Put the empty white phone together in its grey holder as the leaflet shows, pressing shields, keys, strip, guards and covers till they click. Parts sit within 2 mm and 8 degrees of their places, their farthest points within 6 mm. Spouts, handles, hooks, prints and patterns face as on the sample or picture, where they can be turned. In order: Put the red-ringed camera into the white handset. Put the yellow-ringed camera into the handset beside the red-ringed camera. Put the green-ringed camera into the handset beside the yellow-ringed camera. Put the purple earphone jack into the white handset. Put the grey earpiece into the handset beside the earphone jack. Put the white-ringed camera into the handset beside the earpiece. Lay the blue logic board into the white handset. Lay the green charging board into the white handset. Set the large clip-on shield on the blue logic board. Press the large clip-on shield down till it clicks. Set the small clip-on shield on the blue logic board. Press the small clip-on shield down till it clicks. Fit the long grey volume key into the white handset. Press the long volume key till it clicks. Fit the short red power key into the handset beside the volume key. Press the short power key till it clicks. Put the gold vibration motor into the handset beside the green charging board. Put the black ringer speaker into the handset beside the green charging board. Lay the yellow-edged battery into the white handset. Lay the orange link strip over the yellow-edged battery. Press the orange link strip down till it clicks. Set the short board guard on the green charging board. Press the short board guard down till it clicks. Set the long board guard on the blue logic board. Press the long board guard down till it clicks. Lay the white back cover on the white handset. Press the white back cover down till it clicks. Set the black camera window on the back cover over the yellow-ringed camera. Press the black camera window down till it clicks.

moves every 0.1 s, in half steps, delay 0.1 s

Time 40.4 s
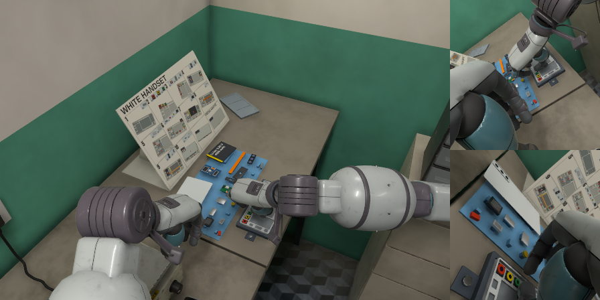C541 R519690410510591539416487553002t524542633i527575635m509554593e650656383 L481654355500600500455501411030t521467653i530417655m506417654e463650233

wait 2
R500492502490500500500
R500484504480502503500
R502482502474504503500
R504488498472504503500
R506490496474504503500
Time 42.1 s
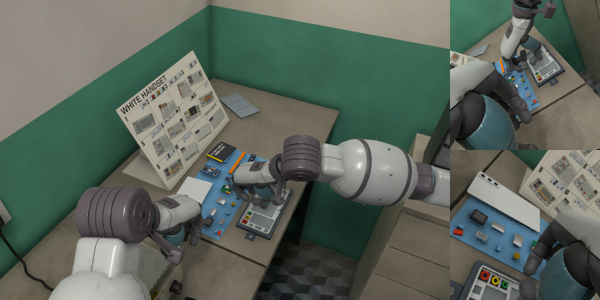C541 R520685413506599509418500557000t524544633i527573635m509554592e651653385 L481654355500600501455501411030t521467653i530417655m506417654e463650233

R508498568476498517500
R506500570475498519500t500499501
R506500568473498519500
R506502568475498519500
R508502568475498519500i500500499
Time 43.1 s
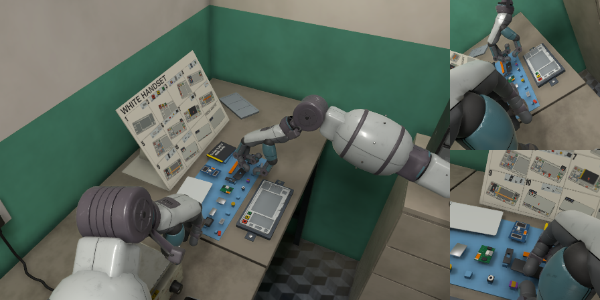C541 R522687440482594471416500554000t524543633i527573635m509554593e651653385 L481654356500600500455501411030t521467653i530417655m506417654e463650233

hold
hold
hold
R498504496
R494506490
R494508488500502500500
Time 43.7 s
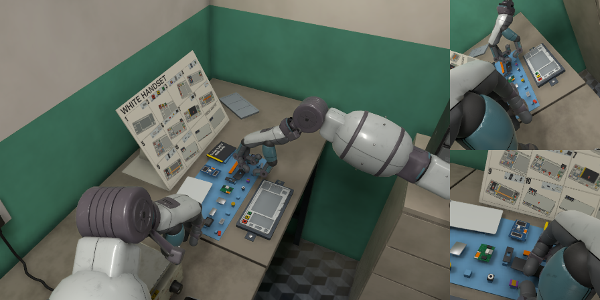C541 R522687440482594472416500554000t524543633i527573635m509554593e651654385 L481654355500600500455501411030t521467653i530417655m506417654e463650233

R494508490
R494510490
R494510490
R496508494
R498508496
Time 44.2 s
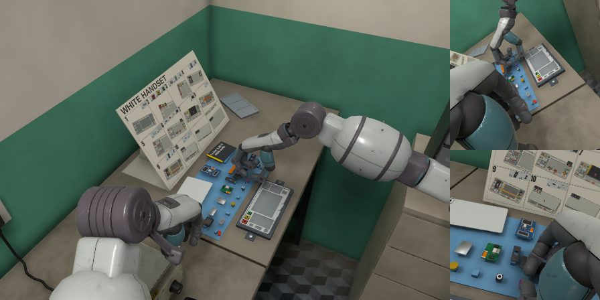C541 R520690437481594472417500555000t524543633i527573635m509554593e650656384 L481654355500600500455501411030t521467653i530417655m506417654e463650233

hold
hold
Rt500502500i500499500
Rt500505500i500496501
hold
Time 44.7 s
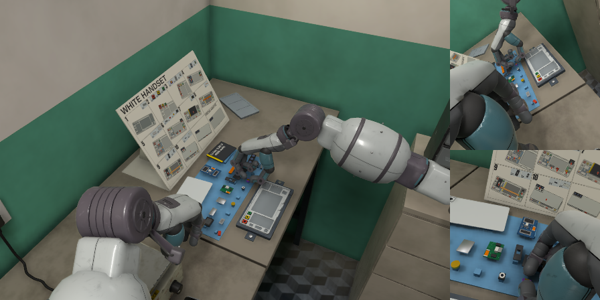C541 R520691437481594472417500555000t524544633i527573635m509554593e650656383 L481654355500600501455501411030t521467653i530417655m506417654e463650233

Rt500504500i501495500
Rt500499500i500499500
Rt501501499i501497498m500500499
Rt501503497i501496497m500500496
hold
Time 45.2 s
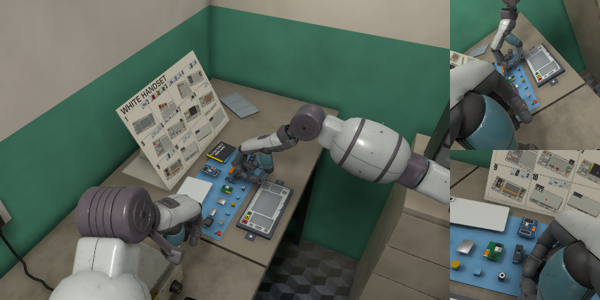C541 R520691437481594472417500555000t524546634i527569636m509554592e650656383 L481654355500600500455501411030t521467653i530417655m506417654e463650233

Rt500504498m500500496
Rm500500496
Ri500497499m500500496
R500498500m500500496
R500492500
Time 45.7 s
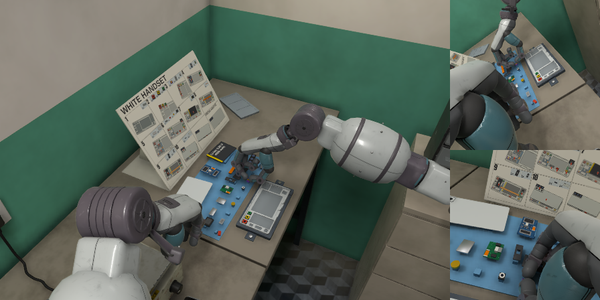C541 R520691437481594472417500555000t524546633i527569636m509554585e650656383 L481654355500600500455501411030t521467653i530417655m506417654e463650233

R500482496m500500497
R503478482
R507478462t501504498i501496498m500501498
R512486438
R516494423
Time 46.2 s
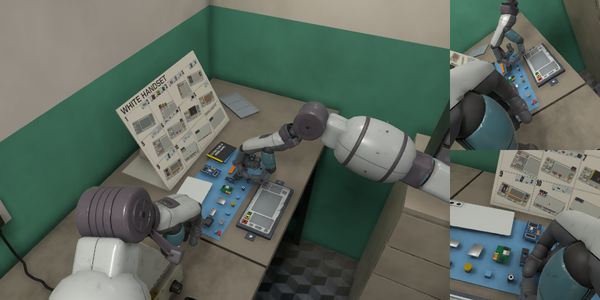C541 R521686432481594472417500555000t524546633i527570636m509555581e653655383 L481654355500600500455501411030t521467653i530417655m506417654e463650233

R515500415
R515500415
R515502413498498500500
R515502415
R513500416
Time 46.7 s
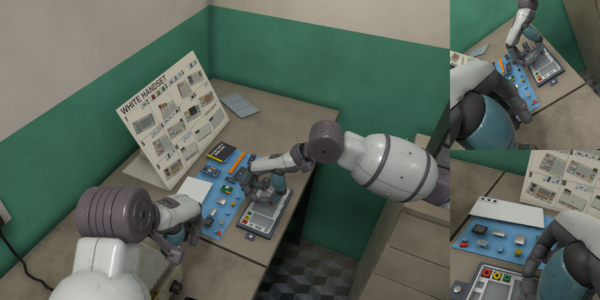C541 R525686409481594472416499555000t524546633i527569636m509555581e663658375 L481654355500600501455501411030t521467653i530417655m506417654e463650233

R514500422
R512508434
R509514452
R503514476
R502512492
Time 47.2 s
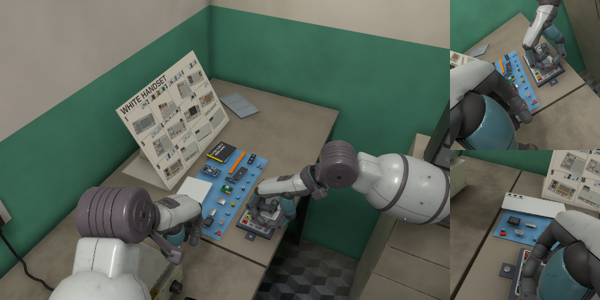C541 R529687393481594472416499555000t524546633i527569636m509555581e669661367 L481654355500600501455501411030t521467653i530417655m506417654e463650233

R500508500
hold
hold
hold
R500502500
R500504500
